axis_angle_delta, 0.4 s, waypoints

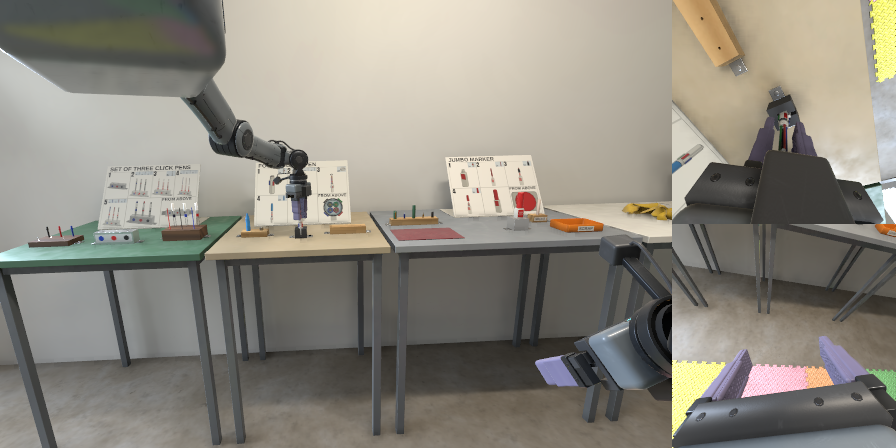R 444 -307 83, 42 64 -65, 91 -29 30, 94. L 463 656 82, 0 0 -100, -87 -50 0, 28. Base. Camera 12 -477 340, 46 86 -24, 88 -47 -2

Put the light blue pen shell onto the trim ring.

right position: 0.0 0.0 0.0
left position: -0.2 0.1 6.3; rotation: -0.12 -0.43 -0.89 0.1
base: 0.0 0.0 0.0
